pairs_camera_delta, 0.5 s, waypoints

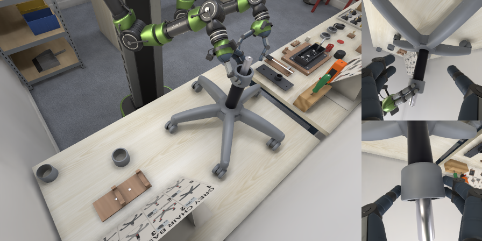R 228 -177 767, 64 62 45, 37 -76 53, 70, tips 0 -43 145, 12 44 146, -12 44 146. L 315 -308 928, -40 91 13, 91 41 -6, 95, tips 0 57 146, 12 -56 147, -12 -55 147. Base. Camera 855, 4 -56 -83

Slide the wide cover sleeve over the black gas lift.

R: position x=-4 y=+50 z=+74 grip=-15 thumb thumb_x=+0 thumb_y=+25 thumb_z=-5 index index_x=+0 index_y=-22 index_z=-3 middle middle_x=+0 middle_y=-22 middle_z=-3 | L: position x=+0 y=+0 z=+0 grip=+1 thumb thumb_x=+0 thumb_y=+0 thumb_z=+0 index index_x=+0 index_y=+0 index_z=+0 middle middle_x=+0 middle_y=-1 middle_z=+0 | base forward=+0 left=+0 turn_left=+0.0
